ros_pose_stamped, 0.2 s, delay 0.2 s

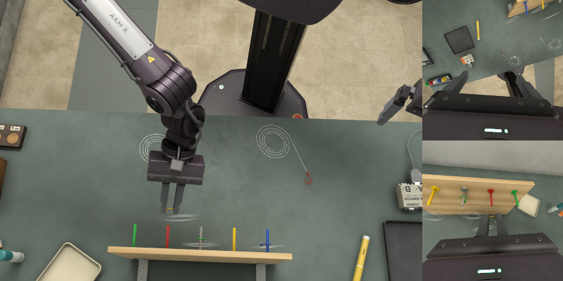R 604 -11 214, 71 15 -69, 39 -90 20, 15. L 360 336 467, 0 0 -100, 0 -100 0, 110. Camera 700 132 1028, -31 -15 -94, -43 90 0
right_pose: {position: {x: 0.6041, y: -0.0114, z: 0.2141}, orientation: {x: 0.892, y: 0.225, z: 0.392, w: 0.014}}
right_gripper: {position: 0.0155}
left_pose: {position: {x: 0.3598, y: 0.3359, z: 0.4675}, orientation: {x: 1.000, y: 0.000, z: -0.001, w: 0.000}}
left_gripper: {position: 0.1100}

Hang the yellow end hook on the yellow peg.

right_pose: {position: {x: 0.5663, y: 0.0745, z: 0.2138}, orientation: {x: 0.892, y: 0.224, z: 0.392, w: 0.014}}
right_gripper: {position: 0.0000}
left_pose: {position: {x: 0.3593, y: 0.3363, z: 0.4677}, orientation: {x: 1.000, y: 0.000, z: 0.000, w: 0.000}}
